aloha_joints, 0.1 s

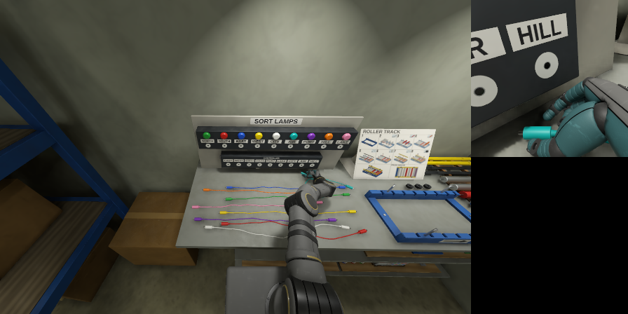R joints 8 91 -55 55 146 45 -37, 681 -274 19, 65 48 -59, 60 -80 0, 16, tips 12 19 104, 13 60 105, 6 37 62. Torso joints 578. Base. Head 0 42. Camera 24 158 738, 75 0 -66, 0 -100 0
[0.141, 1.584, -0.960, 0.957, 2.555, 0.779, -0.647, 0.20, 0.012, 0.019, 0.104, 0.013, 0.060, 0.105, 0.006, 0.037, 0.062, 0.578, 0.000, 0.000, 0.000, 0.001, 0.725]

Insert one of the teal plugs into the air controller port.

[0.158, 1.615, -0.948, 0.898, 2.562, 0.740, -0.645, 0.20, 0.012, 0.019, 0.104, 0.013, 0.060, 0.105, 0.006, 0.037, 0.062, 0.578, 0.000, 0.000, 0.000, 0.002, 0.725]
